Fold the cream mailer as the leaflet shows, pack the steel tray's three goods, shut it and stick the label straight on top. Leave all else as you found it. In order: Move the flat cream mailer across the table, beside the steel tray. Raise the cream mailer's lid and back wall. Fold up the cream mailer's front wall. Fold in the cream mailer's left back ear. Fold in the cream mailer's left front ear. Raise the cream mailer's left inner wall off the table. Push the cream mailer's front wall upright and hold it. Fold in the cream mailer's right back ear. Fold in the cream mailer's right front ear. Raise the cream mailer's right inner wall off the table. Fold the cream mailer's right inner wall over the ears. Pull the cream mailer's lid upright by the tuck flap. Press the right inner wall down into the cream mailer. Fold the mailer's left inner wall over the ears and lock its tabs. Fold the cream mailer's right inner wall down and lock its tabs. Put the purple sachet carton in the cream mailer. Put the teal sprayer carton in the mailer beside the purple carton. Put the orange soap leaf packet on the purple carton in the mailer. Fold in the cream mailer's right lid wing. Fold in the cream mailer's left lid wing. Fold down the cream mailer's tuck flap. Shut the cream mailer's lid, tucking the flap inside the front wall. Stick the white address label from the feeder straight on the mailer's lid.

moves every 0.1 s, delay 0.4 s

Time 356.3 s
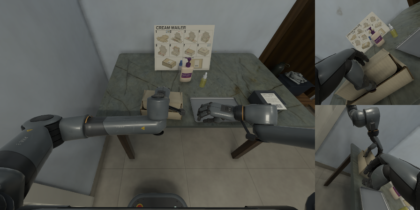C550 R558624337463589526417456534019t517529623i525564625m506564625r486564621e627540257 L510620358503596529489529405073t517495624i528405624m506407624r483408621e417587296 E500550

R554497497503514509500 L500504496489500501500m500504500
R554497497503514509500 L500505497490500501500t500498500i500504501m500505501
R554497497503514508500 L500506499491500501500
R553498497503514508500 L500505500493500501500i500501501m500505501
R554497498503514508500 L500505499496500501500i500498500
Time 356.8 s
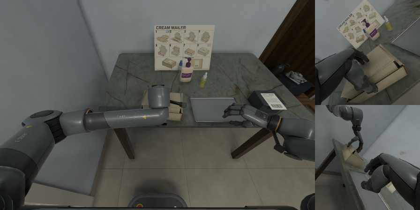C550 R588622336458580542437441550030t516524623i526570625m506570625r485571621e628534246 L510621355501600509488509401078t517500623i528408624m506404624r483407621e419584298 E500550

R552497498503514508500 L499505499m500504500
R553497497503514509500 L499506500
R553498498503514509500 L499508500
R553499498503514508500e501510510 L499509499
R554499499503514508500 L499510499
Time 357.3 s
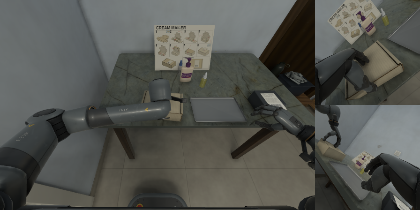C550 R618619335459570558463429559030t516524623i526570625m506570625r485571621e628535244 L510623355499600498488498401075t517499623i528409625m506407625r483407621e421584299 E500550

R550503505502513507500 L499511500i500499500
R545511509501511506500
R537519517501506504500 L499511500i500498500m500503501
R528526522
R515519517
